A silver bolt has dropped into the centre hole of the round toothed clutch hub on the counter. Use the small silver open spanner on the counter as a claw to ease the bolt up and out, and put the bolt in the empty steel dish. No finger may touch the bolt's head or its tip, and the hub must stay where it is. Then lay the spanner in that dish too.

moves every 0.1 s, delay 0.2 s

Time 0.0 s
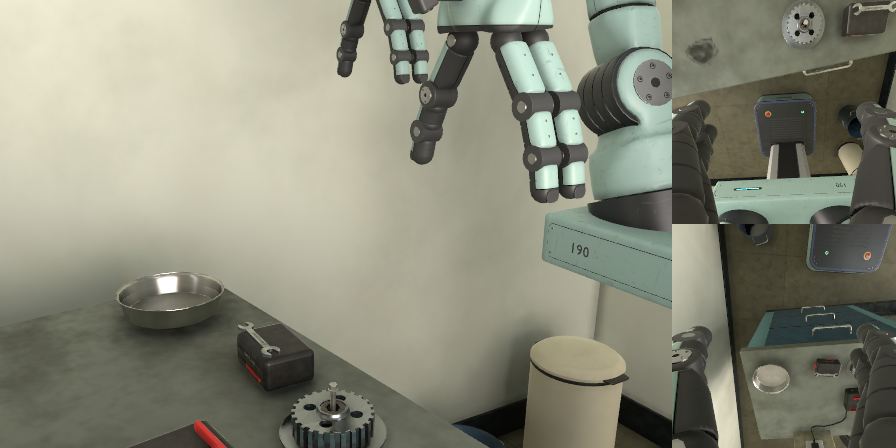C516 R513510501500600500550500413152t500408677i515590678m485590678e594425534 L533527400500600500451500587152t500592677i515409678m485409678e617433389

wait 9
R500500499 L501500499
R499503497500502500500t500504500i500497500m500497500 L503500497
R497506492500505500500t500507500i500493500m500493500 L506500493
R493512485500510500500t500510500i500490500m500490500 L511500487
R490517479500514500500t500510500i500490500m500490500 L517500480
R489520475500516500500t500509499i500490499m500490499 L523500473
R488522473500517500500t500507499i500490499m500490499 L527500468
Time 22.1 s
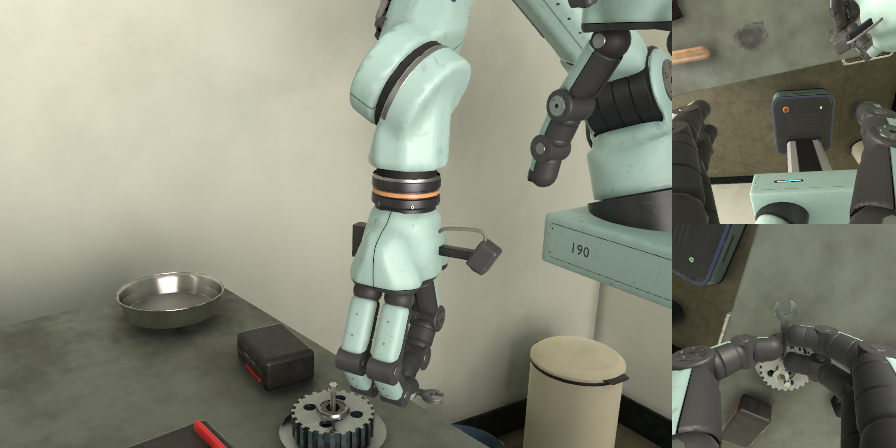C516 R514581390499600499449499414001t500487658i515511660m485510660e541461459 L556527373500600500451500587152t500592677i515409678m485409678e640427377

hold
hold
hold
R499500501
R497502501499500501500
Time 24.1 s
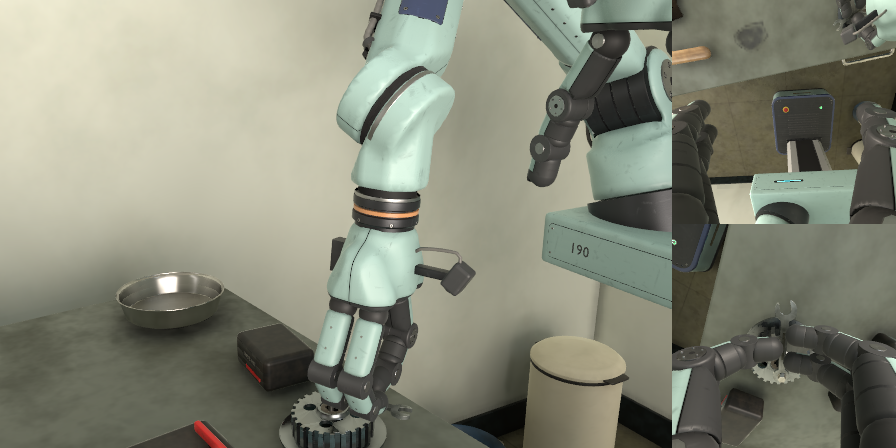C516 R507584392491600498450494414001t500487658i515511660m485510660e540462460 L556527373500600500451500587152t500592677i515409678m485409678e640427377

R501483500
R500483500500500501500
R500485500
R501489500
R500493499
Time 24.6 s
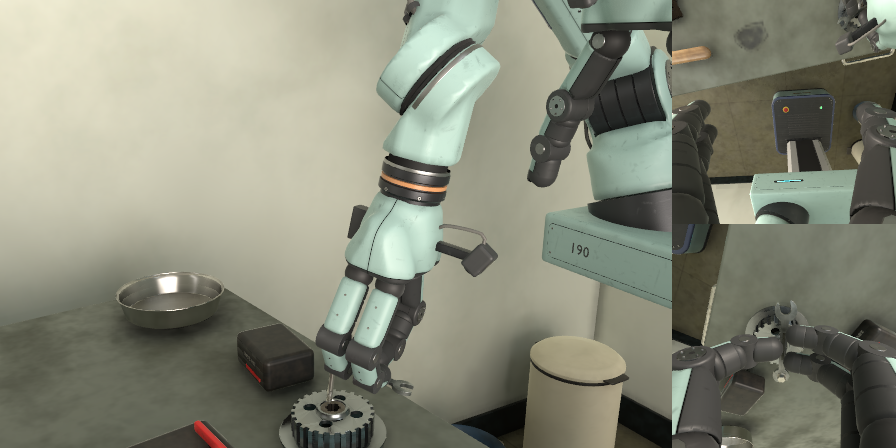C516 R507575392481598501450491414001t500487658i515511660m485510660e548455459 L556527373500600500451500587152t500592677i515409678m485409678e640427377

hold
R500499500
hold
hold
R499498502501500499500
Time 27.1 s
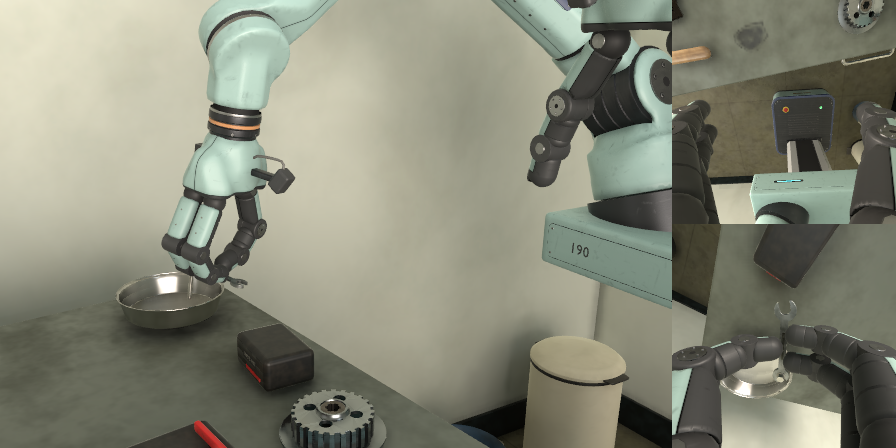C516 R460570444483598506449497414001t500487659i515510660m485510660e532458488 L556527373500600500451500587152t500592677i515409678m485409678e640427377

R490512510
R496512504
R499508501
R501504500
hold
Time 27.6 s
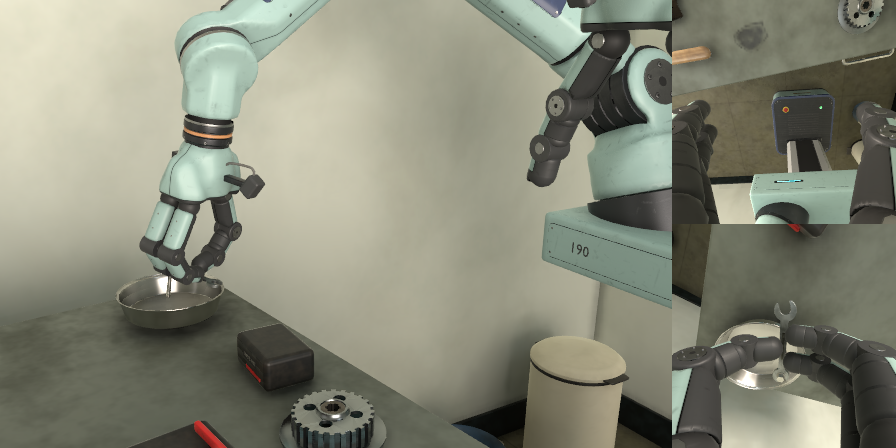C516 R452575452483598506449497414001t500487659i515510660m485510660e527463492 L556527373500600500451500587152t500592677i515409678m485409678e640427377

hold
R500499500
hold
hold
hold
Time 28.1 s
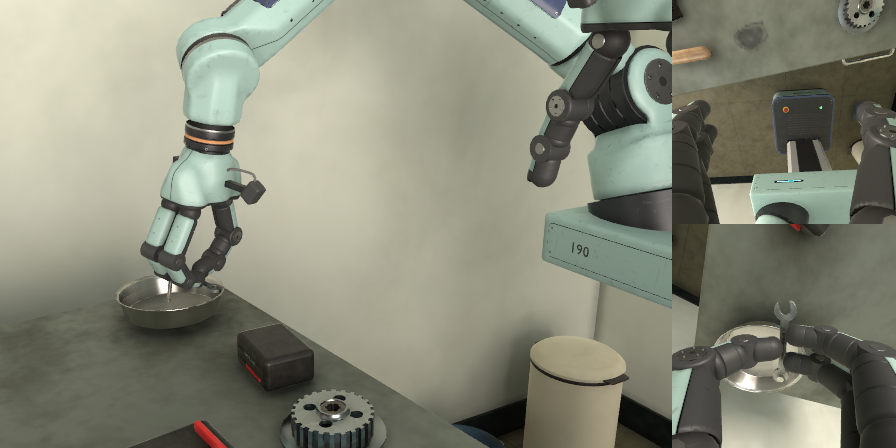C516 R452576452483598506449497414001t500487659i515510660m485510660e527463492 L556527373500600500451500587152t500592677i515409678m485409678e640427377

R500502499500500498500
R500504499499499497500
R499508498498499495500
R498511498497500492500
R498512498497500492500
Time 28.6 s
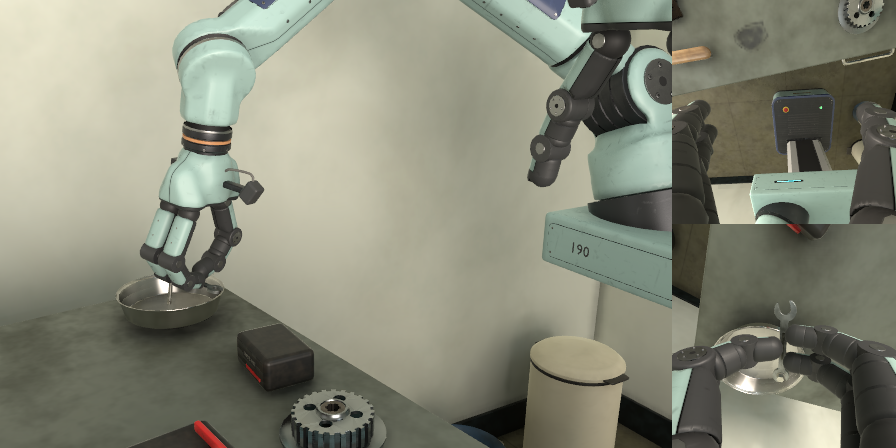C516 R452577452486599505450497414001t500487659i515510660m485510660e525465493 L556527373500600500451500587152t500592677i515409678m485409678e640427377

R499510500498500493500
R500506500498500494500
R499504500499500496500
R496503501
R495502501
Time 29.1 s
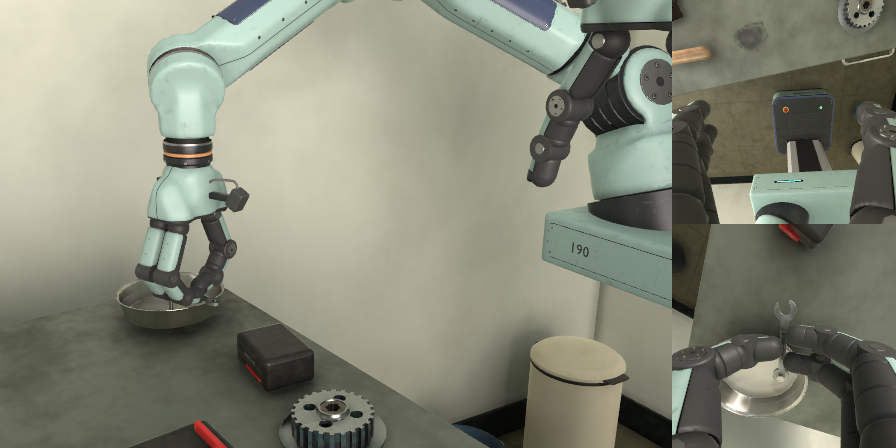C516 R452582452498600502450500414001t500487659i515510660m485510660e521473493 L556527373500600500451500587152t500592677i515409678m485409678e640427377

R492500502
R491500503
R491501504500502500500
R492501505500506500500
R494500508500511500500
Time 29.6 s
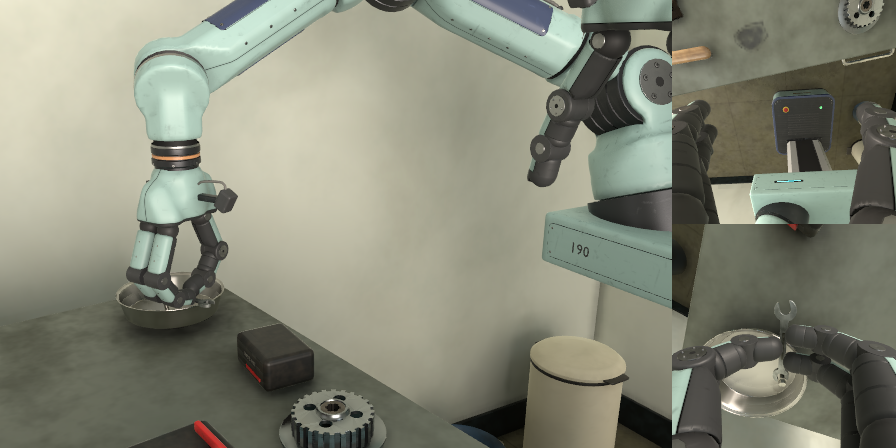C516 R448583452499600501450501414001t500487659i515510660m485510660e519476492 L556527373500600500451500587152t500592677i515409678m485409678e640427377

R495499510499516500500
R496499511499518500500t500504498m500498500
R496500512500518500500
R496500512500518500500
R496499511500519500500
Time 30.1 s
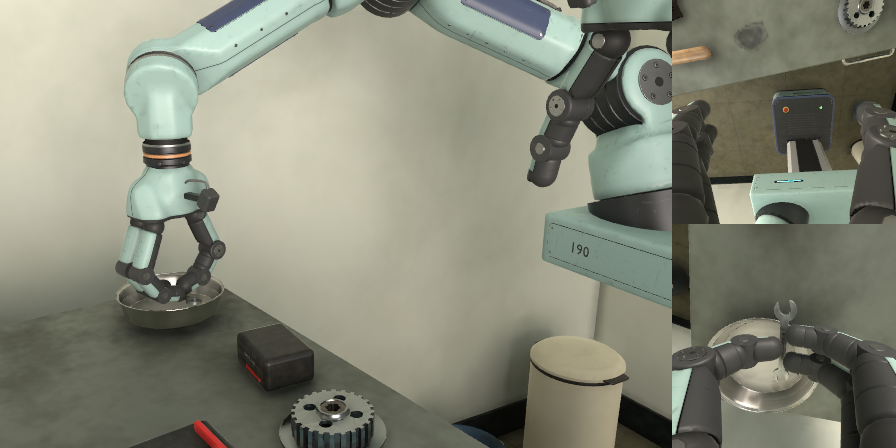C516 R445583457500600501429501429000t500487659i515510660m485510660e518478493 L556527373500600500451500587152t500592677i515409678m485409678e640427377

R496499511500519500500
R496500511500518500500
R496500511500518500500
R496499512500518500500
R496499511500518500500
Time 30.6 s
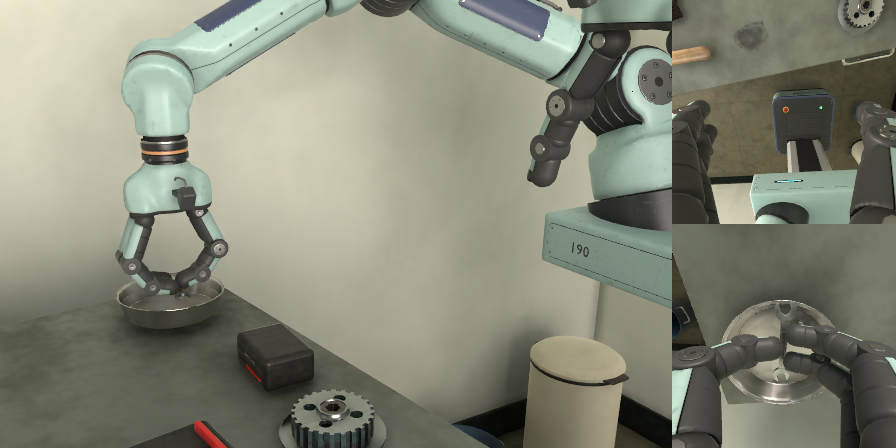C516 R443583463501600501410501457000t500487659i515510660m485510661e518478495 L556527373500600500451500587152t500592677i515409678m485409678e640427377

R496500511500518501500
R496501511500518501500
R497500510499517500500
R497499508500513500500
R498499506500509500500
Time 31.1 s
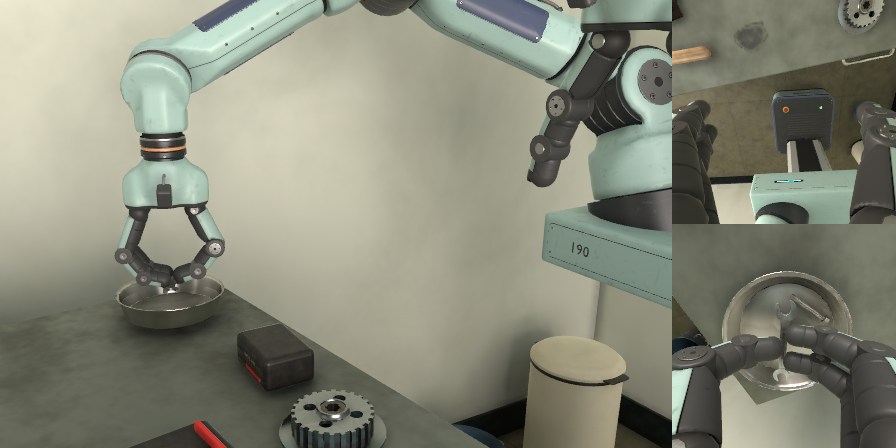C516 R441583469500600500401500490000t500487659i515510660m485510661e518478496 L556527373500600500451500587152t500592677i515409678m485409678e640427377

hold
R500500501
hold
hold
R501503500500502500500
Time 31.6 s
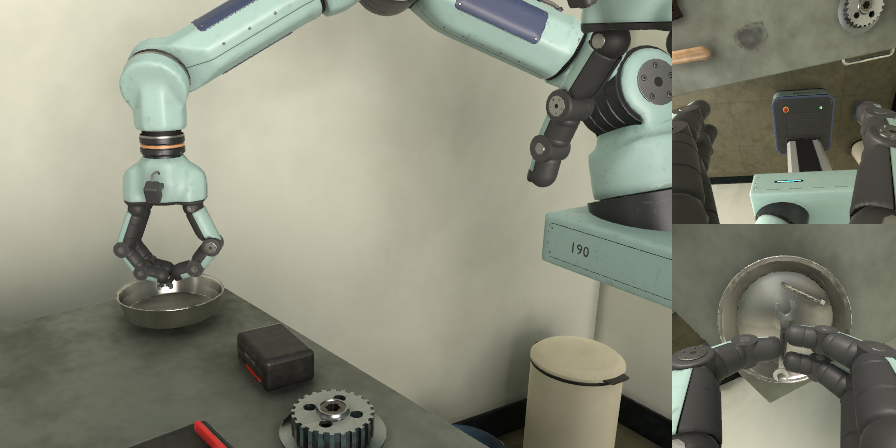C516 R440583471500600500400500501000t500487659i515510660m485510661e518478496 L556527373500600500451500587152t500592677i515409678m485409678e640427377

R501506500500505500500
R501511500500507500500
R500515500500507500500
R500516500500505500500
R500514500
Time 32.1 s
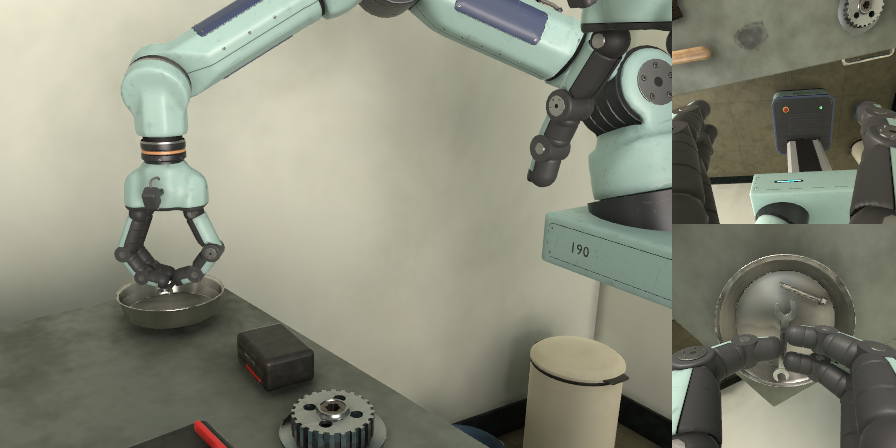C516 R440586471500600500400500508000t500487659i515510660m485510661e517480496 L556527373500600500451500587152t500592677i515409678m485409678e640427377

R501510500
R501507500t500502498i500498499
R500504500t500501500i500499500m500499500
Rt500499500i500501500m500501500
hold
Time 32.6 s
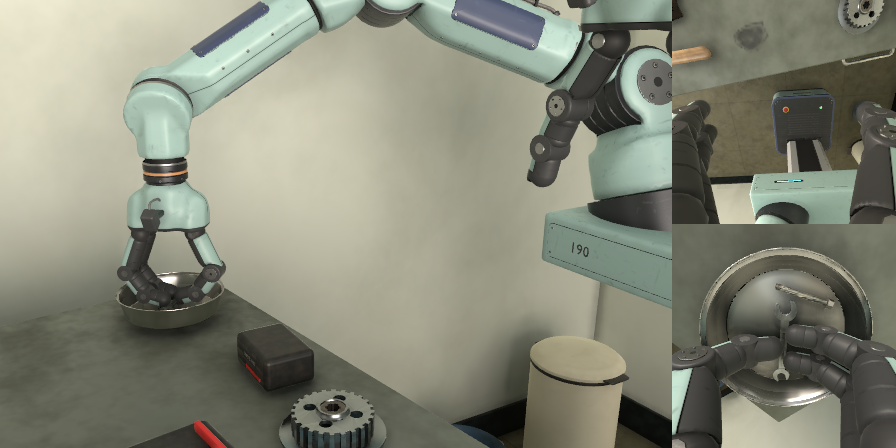C516 R440592471500600500401500512000t500487659i515510660m485510661e516483495 L556527373500600500451500587152t500592677i515409678m485409678e640427377

Rt500498500i500502500m500502500
Rt500496500i500504500m500504500
Rt500495500i500505500m500506500
Rt500497499
hold
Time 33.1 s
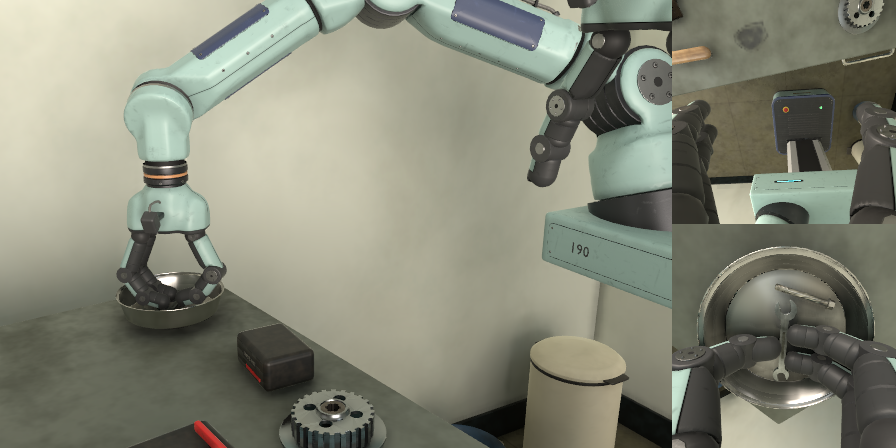C516 R440593471500600500401500511006t500484659i515513660m485513661e516483495 L556527373500600500451500587152t500592677i515409678m485409678e640427377

hold
hold
Rm500500499
hold
hold
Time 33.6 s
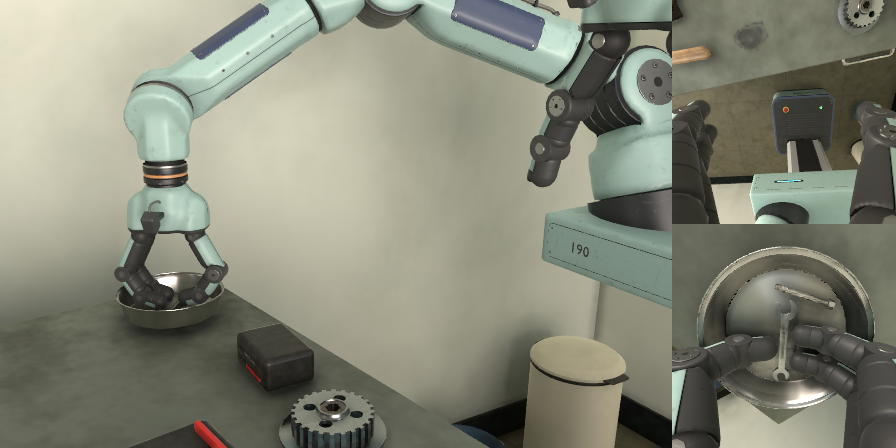C516 R440593471500600500401500511012t500482658i515516660m485517661e516483495 L556527373500600500451500587152t500592677i515409678m485409678e640427377

hold
R500496500
R500491500
R500482500
R501475501
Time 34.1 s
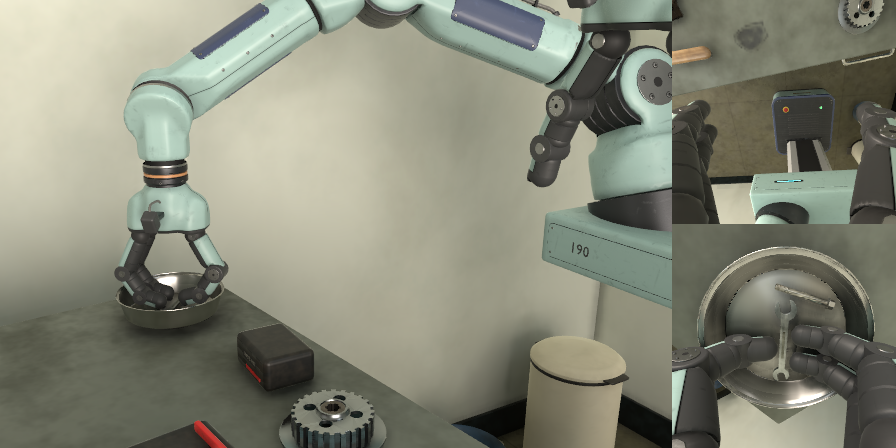C516 R440592471500600500401500512012t500482658i515516660m485517660e516482495 L556527373500600500451500587152t500592677i515409678m485409678e640427377

R503469501
R506466501t500498500i500502499m500501500
R513465502t500495500i500506499m500505500
R519466504t500492500i500509500m500508500
R520471504t500490500i500511500m500511500
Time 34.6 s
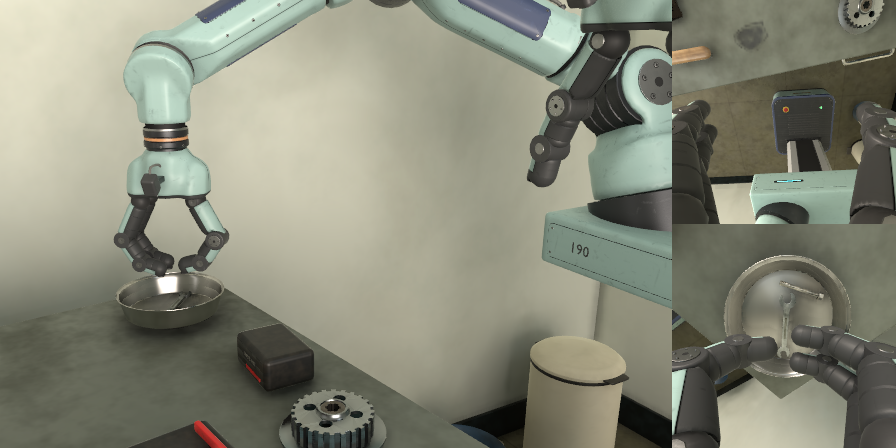C516 R442577472500600500401500511014t500481658i515517660m485517660e522471497 L556527373500600500451500587152t500592677i515409678m485409678e640427377

R518477503t500489500i500511500m500511500
R512485502t500489502i500511502m500511502
R507491501
R504496501i500504501
hold
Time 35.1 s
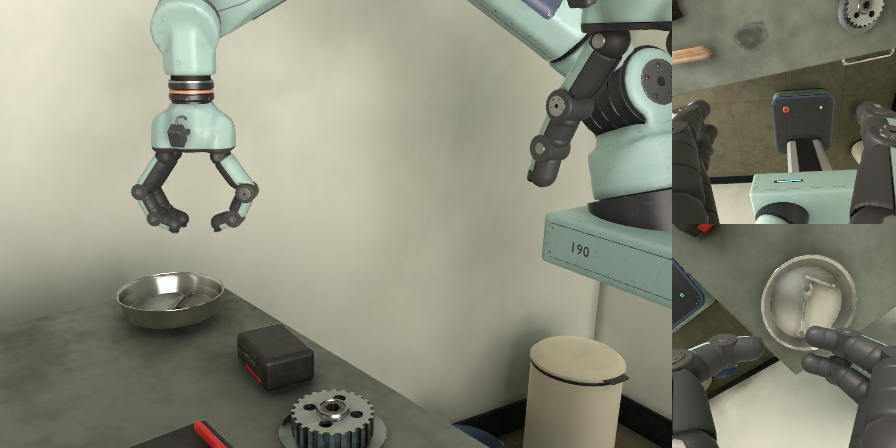C516 R450564474499600500401500511041t500467659i515531660m485531660e528460500 L556527373500600500451500587152t500592677i515409678m485409678e640427377

hold
hold
hold
hold
hold
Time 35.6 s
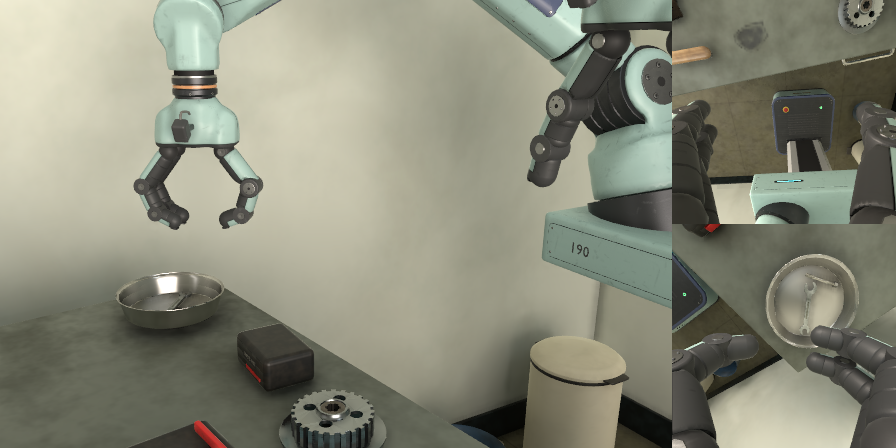C516 R451563474500600500401500511049t500463660i515535661m485535662e529459500 L556527373500600500451500587152t500592677i515409678m485409678e640427377

hold
hold
hold
hold
hold
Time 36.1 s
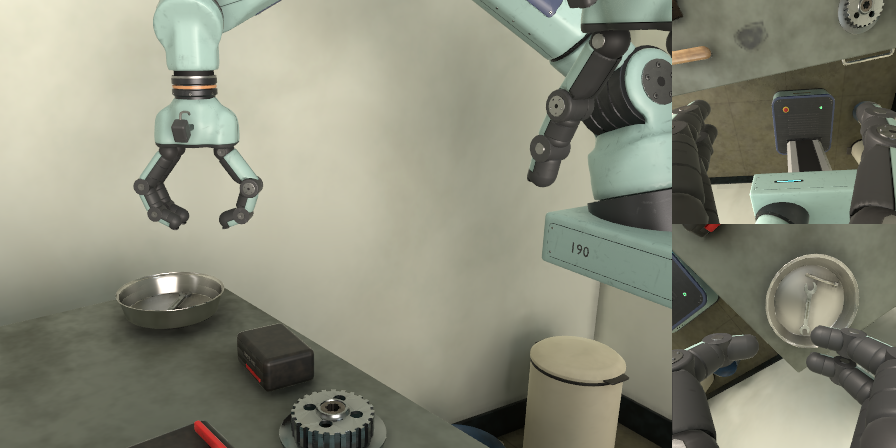C516 R451563474500600500401500511050t500463660i515535661m485535662e529459500 L556527373500600500451500587152t500592677i515409678m485409678e640427377

hold
hold
hold
hold
hold
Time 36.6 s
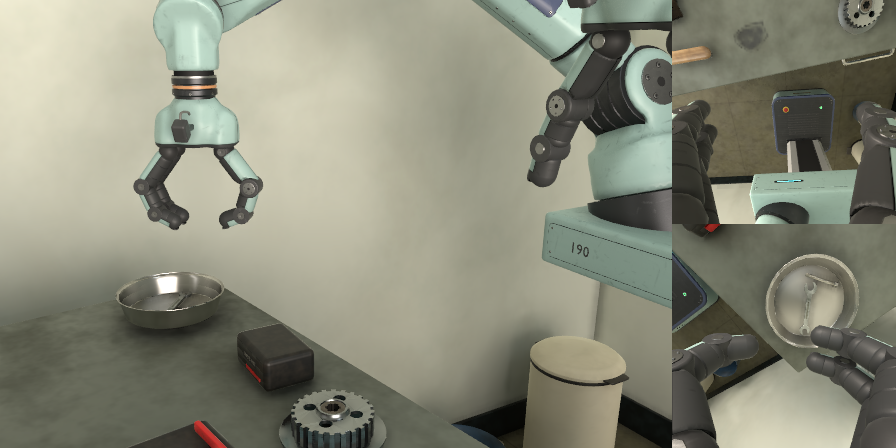C516 R451563474500600500401500511050t500463660i515535661m485535662e529459500 L556527373500600500451500587152t500592677i515409678m485409678e640427377

done
